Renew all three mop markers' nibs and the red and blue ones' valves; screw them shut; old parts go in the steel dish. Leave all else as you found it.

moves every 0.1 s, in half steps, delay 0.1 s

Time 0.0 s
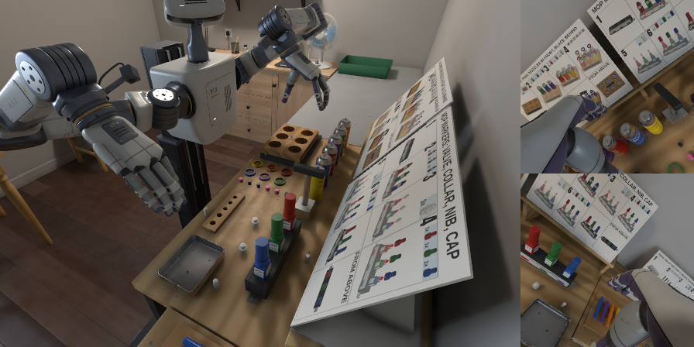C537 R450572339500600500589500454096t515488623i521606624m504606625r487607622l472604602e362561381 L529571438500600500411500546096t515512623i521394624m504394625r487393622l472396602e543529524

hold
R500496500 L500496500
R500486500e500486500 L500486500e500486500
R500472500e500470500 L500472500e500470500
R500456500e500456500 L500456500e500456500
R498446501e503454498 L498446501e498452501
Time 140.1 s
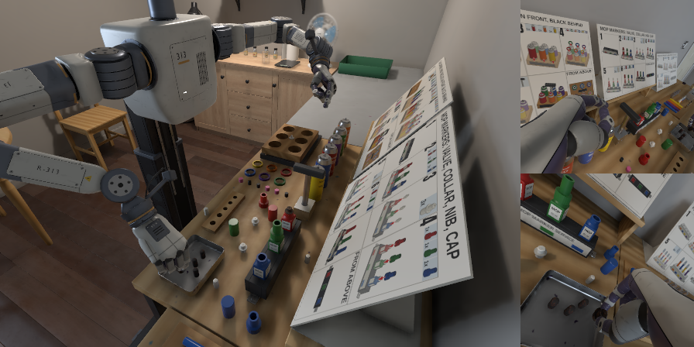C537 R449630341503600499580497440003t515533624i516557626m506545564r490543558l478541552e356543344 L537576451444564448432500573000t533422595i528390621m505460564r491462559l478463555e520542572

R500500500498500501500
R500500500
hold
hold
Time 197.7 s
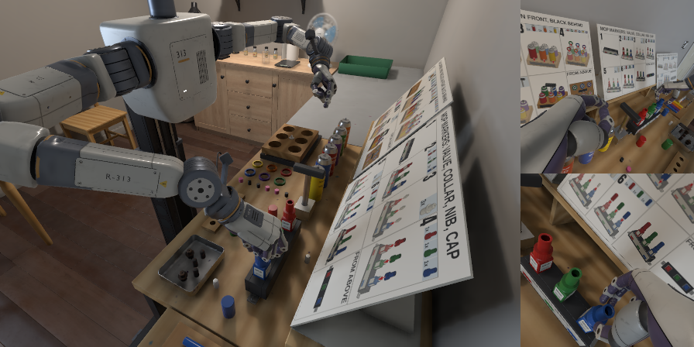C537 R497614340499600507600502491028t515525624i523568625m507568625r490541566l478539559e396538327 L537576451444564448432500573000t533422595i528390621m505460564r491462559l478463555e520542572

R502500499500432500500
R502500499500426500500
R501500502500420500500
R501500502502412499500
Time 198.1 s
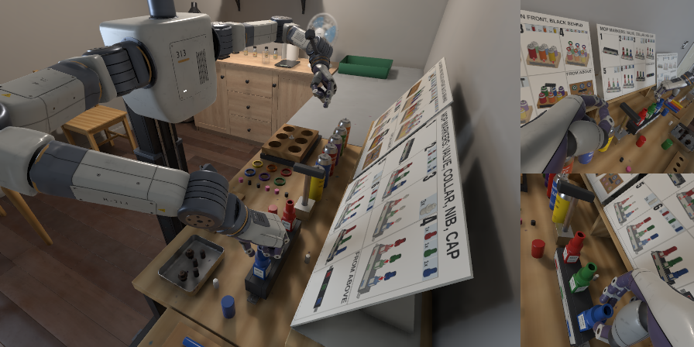C537 R497614339496600505593502537028t515525624i523568625m507568625r490541566l478539559e400539327 L537576451444564448432500573000t533422595i528390621m505460564r491462559l478463555e520542572

R502500503502398499500
R503500500502386499500
R504500502500380500500e606510509
R501502502500380500500
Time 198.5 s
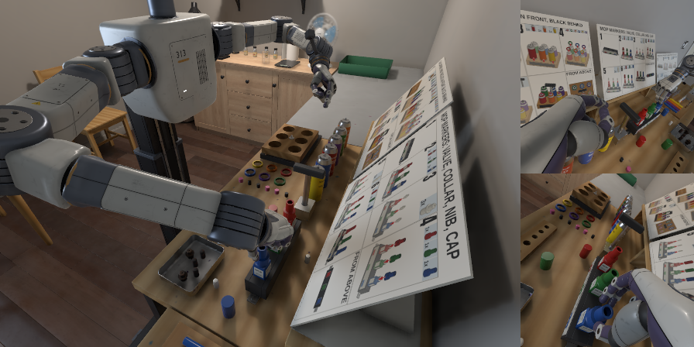C537 R498614340494600502539501592028t515525624i523568625m507568625r490541566l478539559e418544327 L537576451444564448432500573000t533422595i528390621m505460564r491462559l478463555e520542572

R501500502498380501500
R498498501498378501500e604502527
R498500501498380501500
R497500500498378501500e582486531
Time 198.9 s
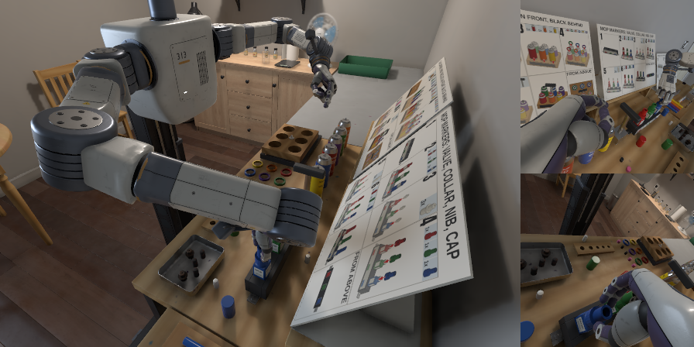C537 R498614340495600498470501595028t515525624i523568625m507568625r490541566l478539559e433545330 L537576451444564448432500574000t533422595i528390621m505460564r491462559l478463555e520543572

R500500500497380502500
R499498498496388501500t500504500i500495500m500496500
R499500498497404502500
R498500497498430501500t500504500i500495500m500496500e518486509 Le500502500
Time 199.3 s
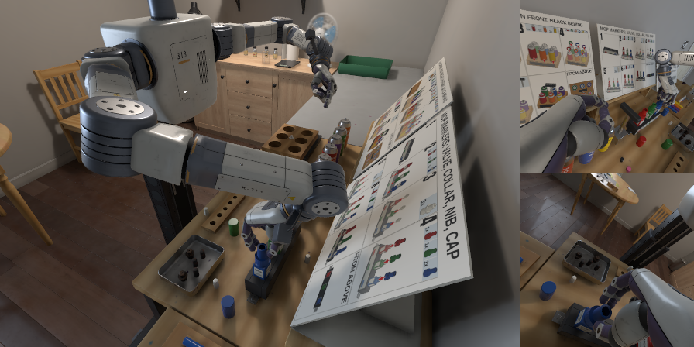C537 R498614340498600495412501548023t515527624i524565625m507566625r490541566l478539559e446543335 L537576452444564448432500574000t533422595i528390621m505460564r491462559l478463555e520542572

R499500498498464501500t500503500i500495500m500496500
Rt500503500i500495500m500496500
Rt500499500i500495500m500496500
Ri500500499m500496500
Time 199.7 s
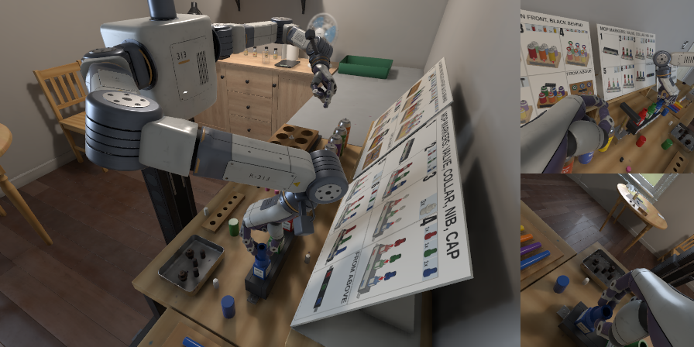C537 R497614340499600494403501526016t515529624i524560626m507561625r490541566l478539559e448541336 L537576451444564448432500574000t533422595i528390621m505460564r491462559l478463555e520543572

Rm500496500
Rt500502500i500498500m500501500
R503500500500504500500t501508499i499495500m500499499r500500499
R503502500500526500500t501510498i499494499m499498499r500500497l501500497
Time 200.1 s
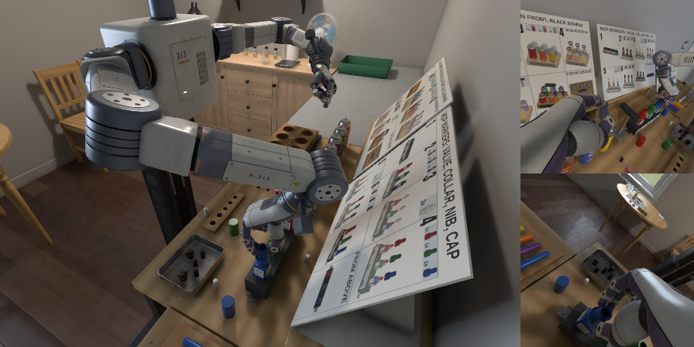C537 R497614340499600493404501527016t515529624i524559626m507560625r490541566l478539559e448541336 L537576451444564448432500574000t533422595i528390621m505460564r491462559l478463555e520543572

R502502499500552500500m499496498
R499502498500584500500t501510498i499494498m500495498r500500497e475512488
R499502498500606500500t502511497i499493498m500494498r500500497l501501498
R500502497500618500500t502512497l501501498e447510476
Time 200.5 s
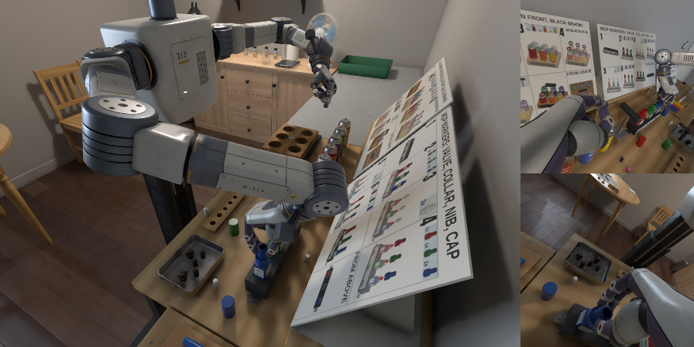C537 R498614340496600494422501562014t514530624i524558626m506559625r490540562l479539556e446543336 L537576452444564448432500573000t533422595i528390621m505460564r491462559l478463555e520543572

R500502497500620500500t502514496i498492497m499494497r500500497l500500498
R500500497499622498500t503515495i498491496m500493496l500500498e412502468
R499502498500622497500t503516495m500493497r500501497l500500498
R499500498500620497500l500501498e387492474
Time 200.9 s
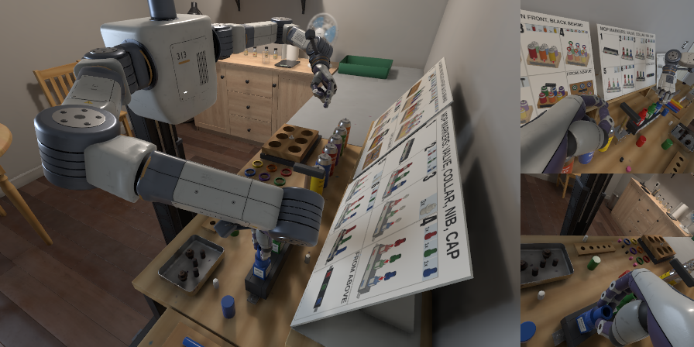C537 R498614340493600498491502600013t514531624i524558625m506559624r490540559l479540554e434544331 L537576452444564448432500573000t533422595i528390621m505460564r491462559l478463555e520543572

R499500498500620497500r500501498l500501498
R499500498499622498500
R497500500499620498500e393486494
R497500500500606497500r499501499l500501499e415476501 Le501494502
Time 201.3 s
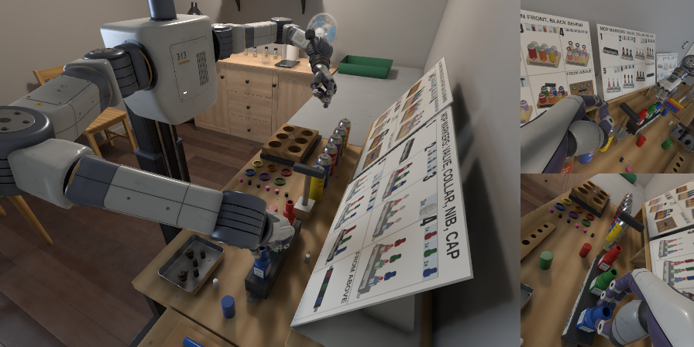C537 R498614339493600503566502575013t514531624i524558625m506559625r490541557l478541551e413543327 L537576451444564448432500573000t533422595i528390621m505460564r491462559l478463555e520543572

R497500500500588497500
R498502501499578498500
R498502501499574498500
R498500501500570500500e481482504
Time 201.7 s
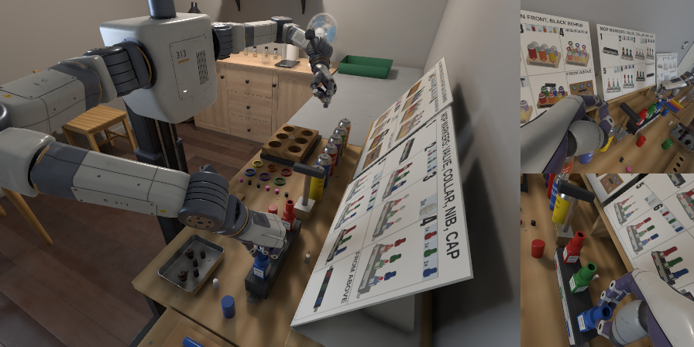C537 R498614339497600506597502525013t514531624i524558625m506559625r490542556l478542551e400539327 L537576451444564448432500574000t533422595i528390621m505460564r491462559l478463555e520542572

R498500501500566500500
R498500501500566500500
R498502501500570500500
R498502501500574500500e516500499
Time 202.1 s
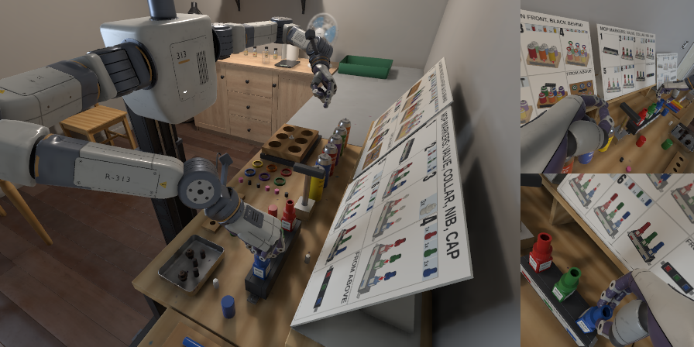C537 R497614340500600507598501481013t514531624i524558625m506559625r490542556l478542551e397537327 L537576451444564448432500574000t533422595i528390621m505460564r491462559l478463555e520542572

R500500500500580500500
R501500502500594500500t504516495i498490497r500501500
R501502502500610500500
R501502502500618500500e605494500
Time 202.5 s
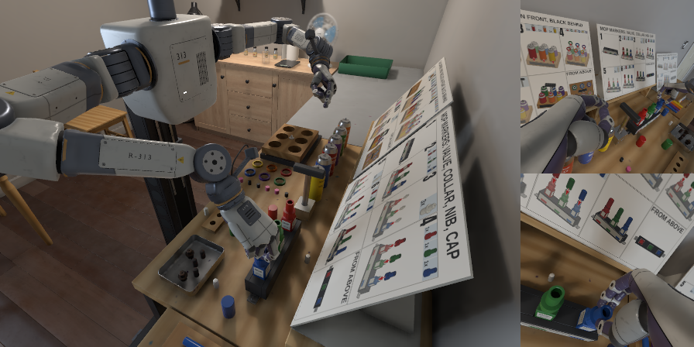C537 R497614340504600506572501431013t514531624i525558625m506559625r490543556l478542551e401538327 L537576451444564448432500573000t533422595i528390621m505460564r491462559l478463555e520543572

R501502502498622501500
R501500502500622503500
R500502503500622503500e614512520
R500500503500622503500
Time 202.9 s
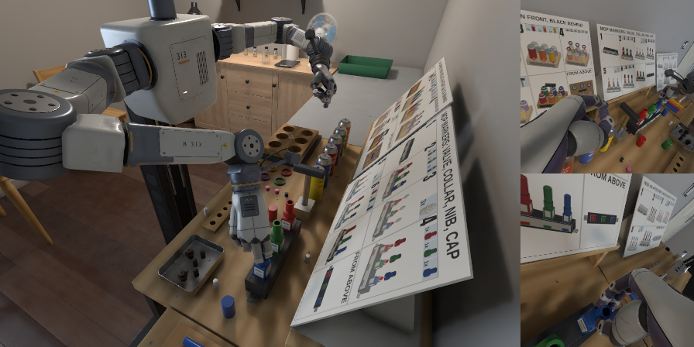C537 R498614339508600501500501400012t515531624i525558626m506559625r490543556l478542551e422538328 L537576451444564448432500574000t533422595i528390621m505460564r491462559l478463555e520543572

R501500504500618503500e589516526
R501500504502598503500
R501500504501570502500t505512496i498493497m499494497
R500500503501538502500t504504499i499498499m500497499
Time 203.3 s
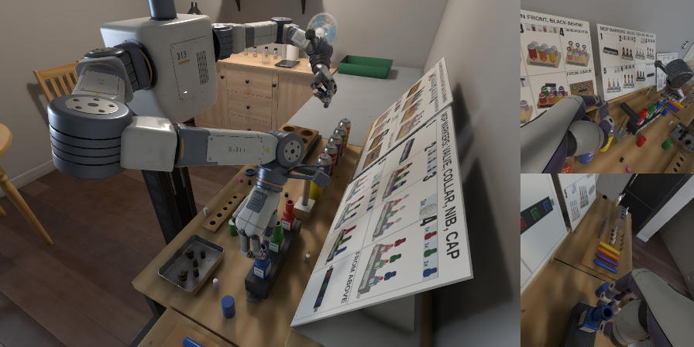C537 R498614339506600496434501425012t511531624i525557625m507560625r490543556l478542551e438541332 L537576451444564448432500574000t533422595i528390621m505460564r491462559l478463555e520543572

Rt503498500i500502500m500500499
Rt503496501i500504501m500502500
Rt503495500i500505500m500504499
Rt502494501i501510500m500507500r500500503l500499501
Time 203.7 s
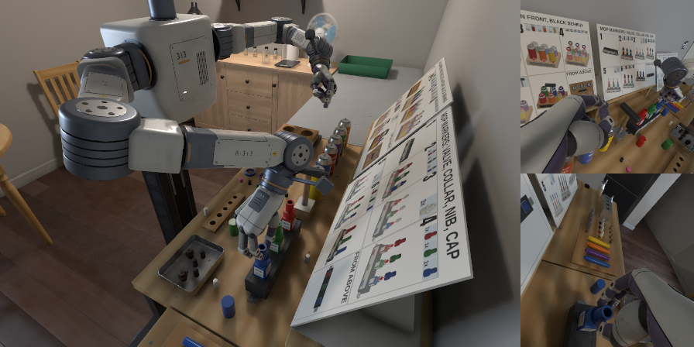C537 R497614340505600495426501432018t513528624i525560626m506562625r490543556l478542551e441542333 L537576451444564448432500574000t533422595i528390621m505460564r491462559l478463555e520543572

Rt502498500i499508499m500505500r500499504l501498505
Ri499505500r500496505l500498504
R500496500t501501500i499501500r500498505l501499506
R500486500r500501504
